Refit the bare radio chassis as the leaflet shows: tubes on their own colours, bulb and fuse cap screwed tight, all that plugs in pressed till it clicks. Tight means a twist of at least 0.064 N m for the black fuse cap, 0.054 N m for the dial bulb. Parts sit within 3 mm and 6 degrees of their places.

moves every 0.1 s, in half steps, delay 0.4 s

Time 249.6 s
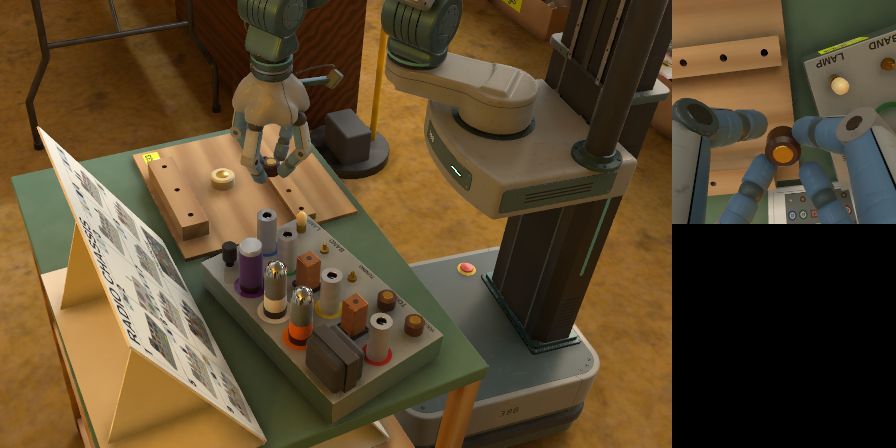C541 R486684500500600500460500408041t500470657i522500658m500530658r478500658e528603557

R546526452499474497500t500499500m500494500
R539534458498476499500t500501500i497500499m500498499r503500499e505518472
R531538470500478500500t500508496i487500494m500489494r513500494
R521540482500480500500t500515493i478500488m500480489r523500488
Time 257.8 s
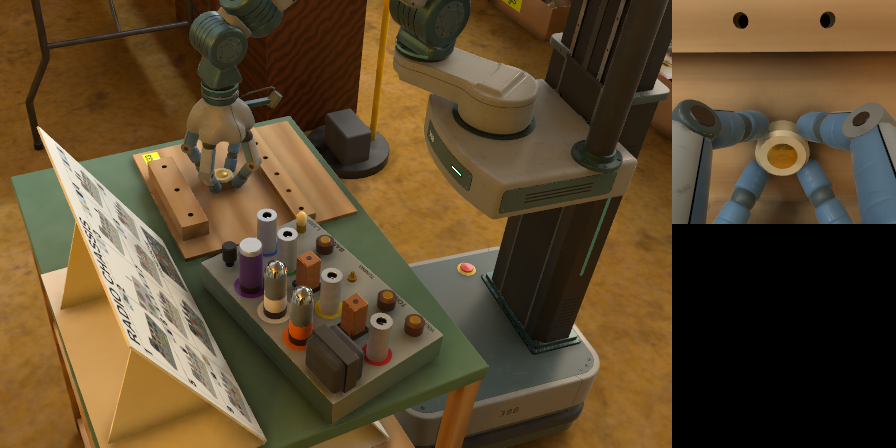C541 R462715531500600500468500405039t500470658i527500658m500529658r469500658e514612566

R525404470
R536410457501502498500
R549428436501508498500
R562450424500514500500
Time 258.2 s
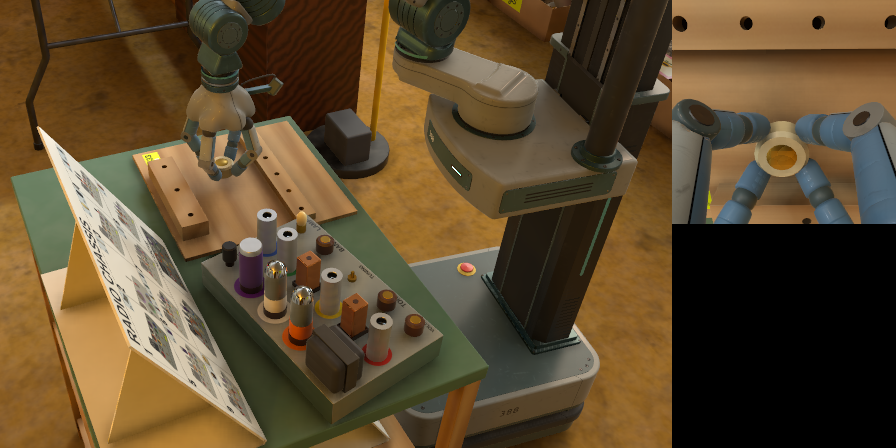C541 R463706531499600500468500405035t500472656i525500657m500526657r471500657e517609567

R569474416500520500500
R571490414500522500500
R572498412501524498500
R572500412499526497500
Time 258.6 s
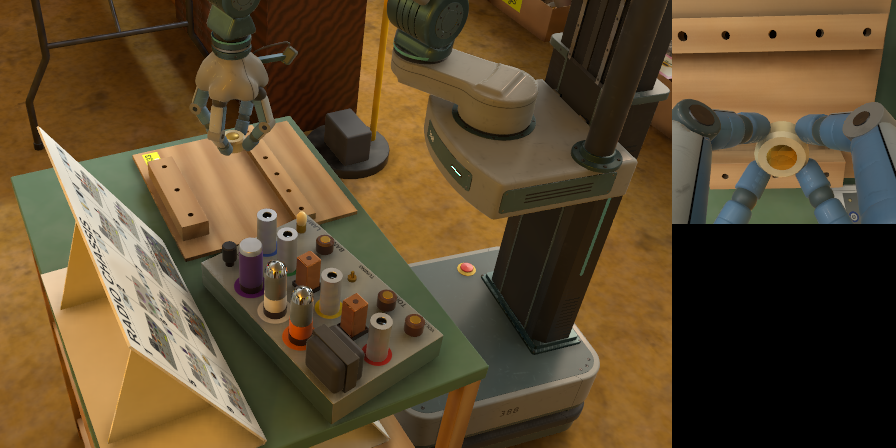C541 R470688522500600500465500406035t500472656i525500657m500526657r471500657e523604567

R570500412498528499500
R572500412500528500500
R572500412500526500500
R572502412498526499500e512514445
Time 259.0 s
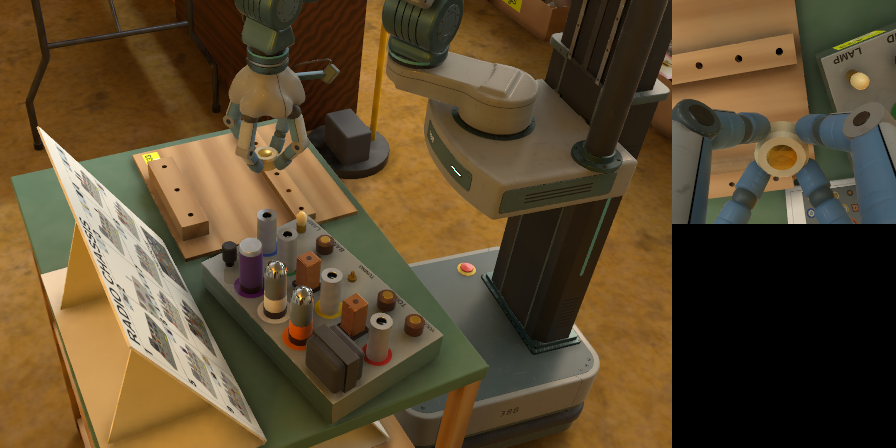C541 R485684504500600501451500413035t500472656i525500657m500526657r471500657e528602559

R572508412498524499500e513518443
R569516416500520500500
R559536427500516500500
R545552443498512499500
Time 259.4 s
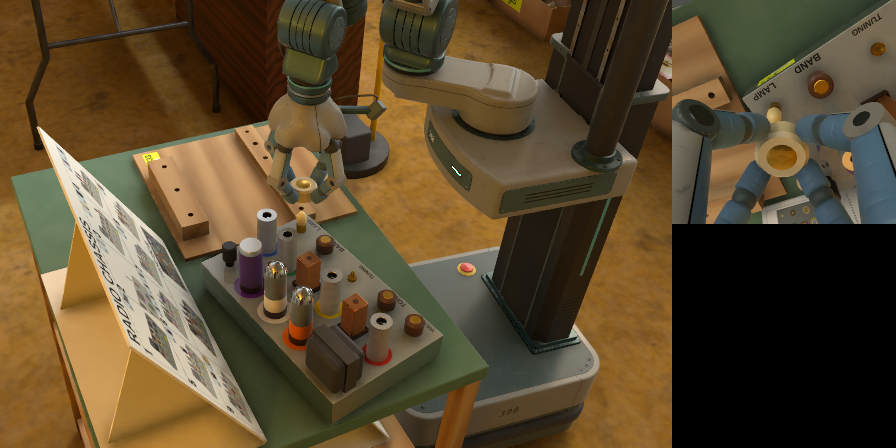C541 R500684485500600501434500425035t500472656i525500657m500526657r471500657e531603548

R525554470
R510548491
R500530500
hold
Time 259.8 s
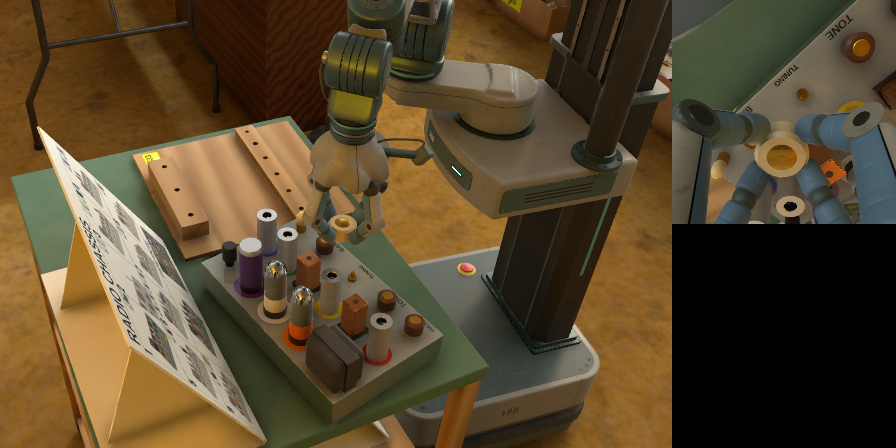C541 R514688468500600501423500436035t500472656i525500657m500526657r471500657e534607535

hold
hold
Ri474499487m499475488r526499487
hold
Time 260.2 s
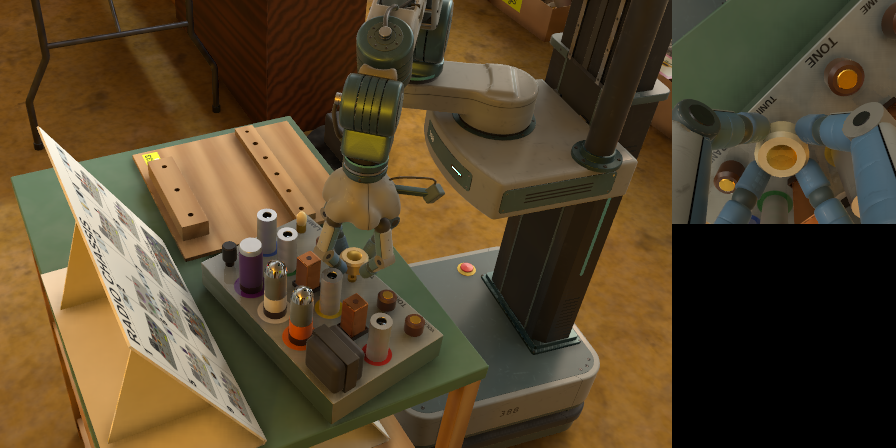C541 R518698464500600500422500438035t500472656i525500657m500526657r471500657e534610530

R500502500
R500504500
R502508501
R500512500
R500516500
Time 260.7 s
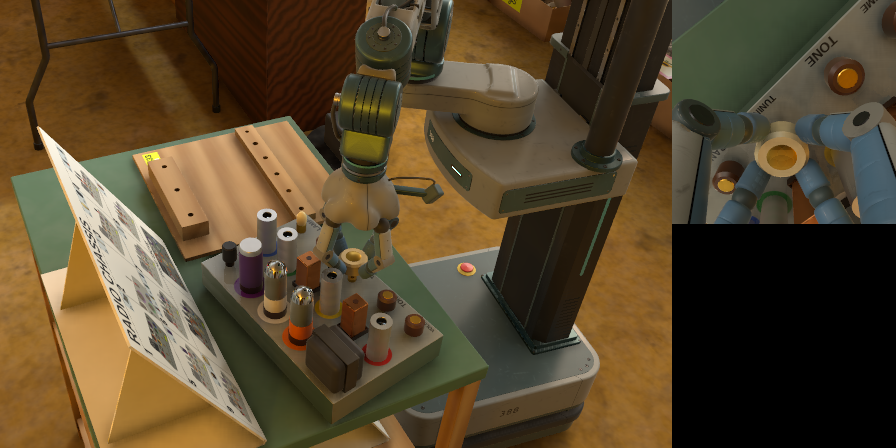C541 R518698464500600500422500438035t500472656i525500657m500526657r471500657e534610530

R499516502
R499514502
R499516502i474499486m499475487r526499486
R499518502i474499486m499475487r526499486
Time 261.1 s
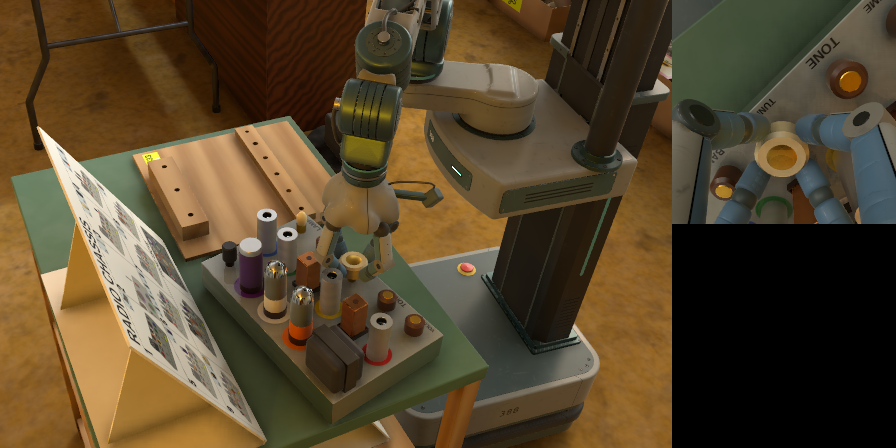C541 R518700464500600500422500438035t500472656i525500657m500526657r471500657e534610530

R499516502i474499487m499475488r526499487
R500520500i474499486m499475487r526499487
R500524500t500515494i474499487m499475488r526499488
R499524502
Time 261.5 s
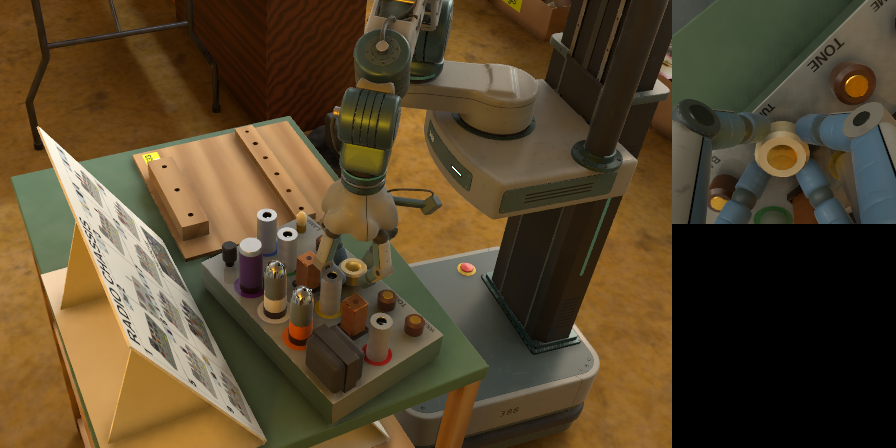C541 R518703464500600500422500438035t500472656i526500657m500526657r471500656e534611529

R499524502
hold
hold
R499516502
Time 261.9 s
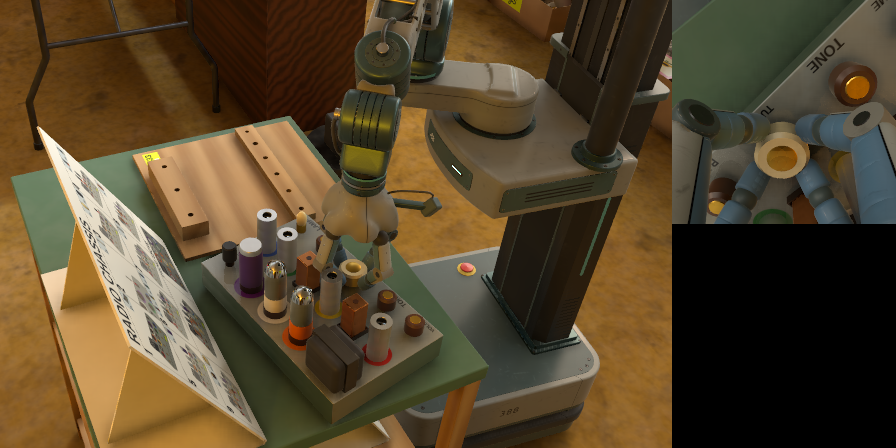C541 R518704464500600499422499438035t500472656i525500657m500526657r472500656e534611529

R499506502
R499500502
R499494502
R499494502
Rt500516493i473500486m500474487r525500488
hold
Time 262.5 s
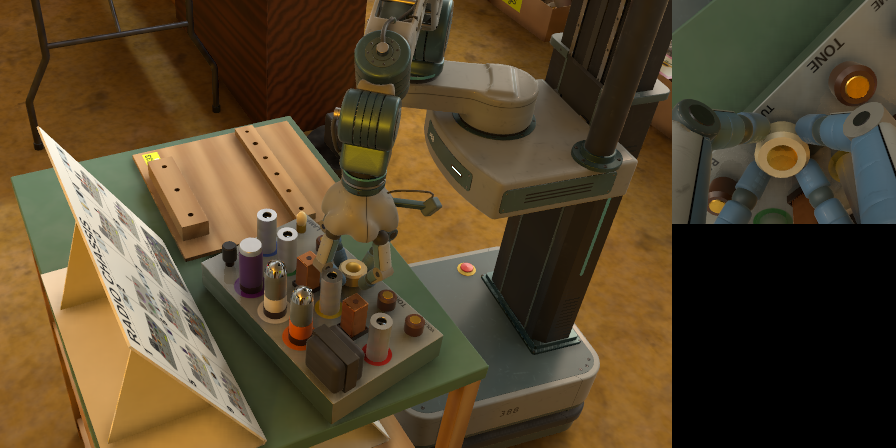C541 R518703464500600499422499438035t500472656i526500657m500526657r472500656e534611529

hold
Rt500508497i486500494m500486494r513500495
Rt500500501i501500500m500500501r501500500
Rt500498500i502500500m500502500r498500500
R499492502t500496500i504500500m500504500r496500500
R500476500t500497499m500503499
R500456500r499500499
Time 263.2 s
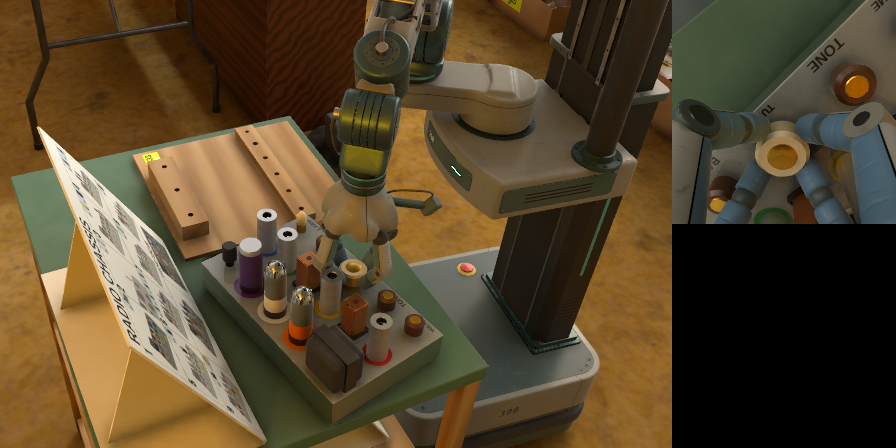C541 R518703464500600500422500438036t500472656i526500657m500527657r471500657e534611529

R502430501i504500500m500503500r499500500
R505412504t500499501m500503500
R511398506r498500501e509480522
R515398511t500499501e511482525
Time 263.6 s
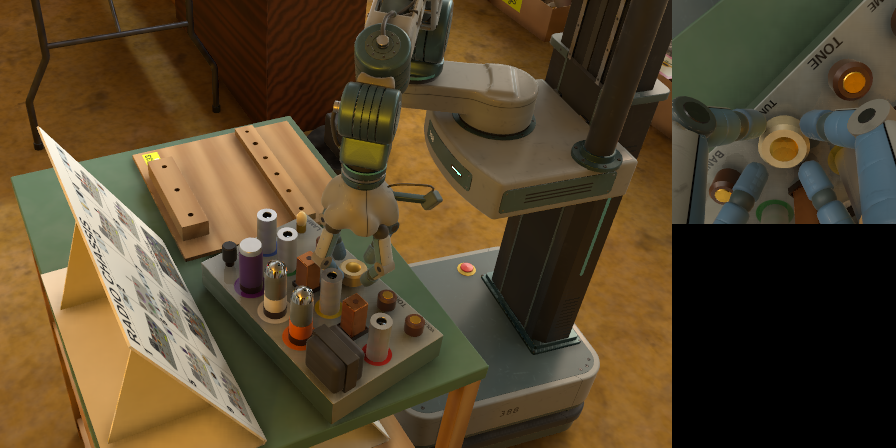C541 R518700464500600500422500438044t500468656i530500658m500531657r468500657e534610530

R530418525t500499500m500501500
R545442536t500499500
R549470538
R538490530
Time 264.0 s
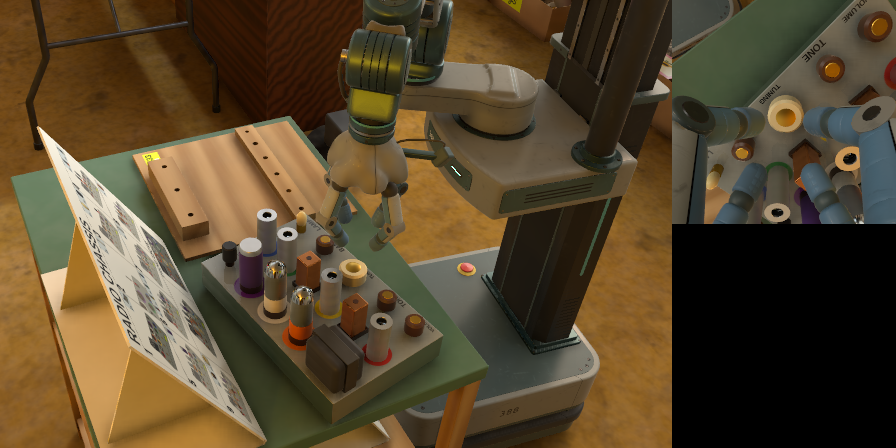C541 R519680465500600499422500438048t500467657i534500658m500534657r467500657e536605534

R522500516
hold
hold
hold
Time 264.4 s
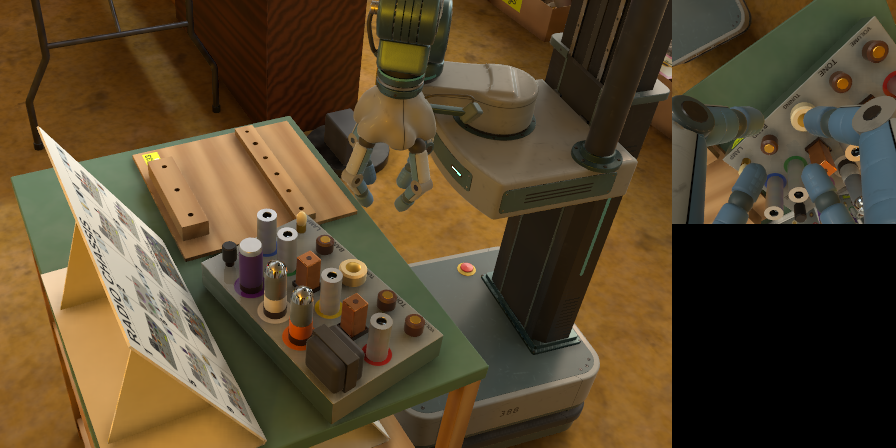C541 R528670472500600499422499438050t500466657i534500658m500534657r466500657e539601542

hold
R499500502
hold
hold
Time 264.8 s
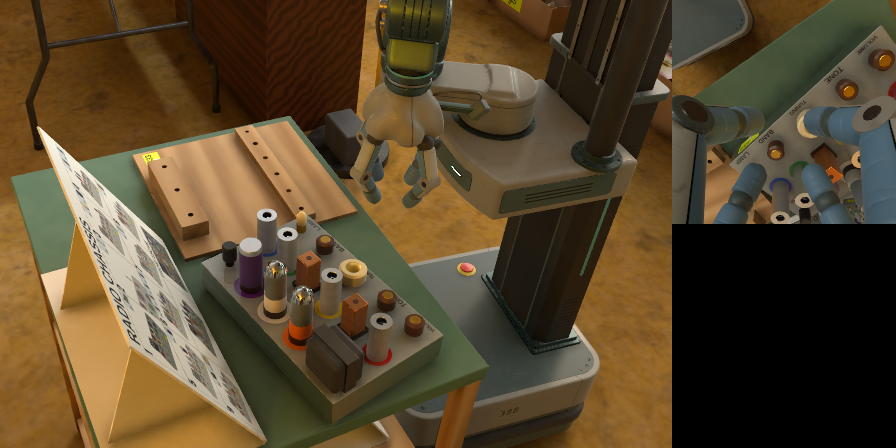C541 R529670473500600500422500438050t500466657i534500658m500534657r466500657e540600545

hold
hold
hold
hold
hold
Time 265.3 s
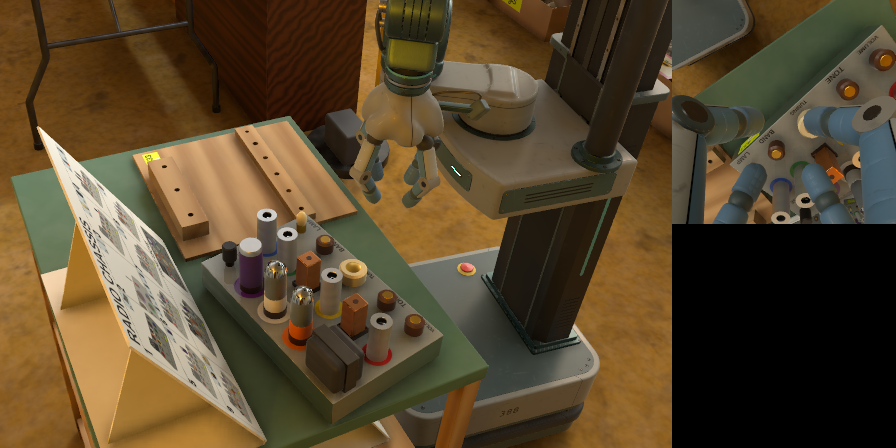C541 R529670473500600500422500438050t500466657i534500658m500534657r466500657e540600545

hold
hold
hold
hold
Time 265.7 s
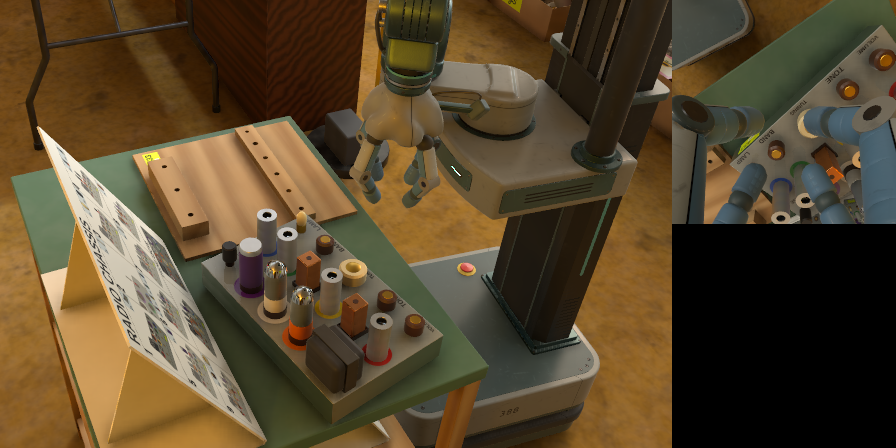C541 R529670473500600500422500438050t500466657i534500658m500534657r466500657e540600545

hold
hold
hold
hold
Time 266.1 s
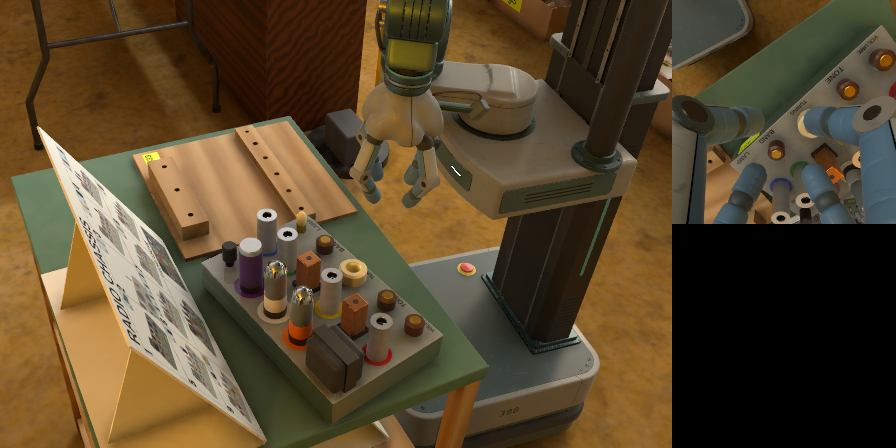C541 R529670473500600500422500438050t500466657i534500658m500534657r466500657e540600545

done
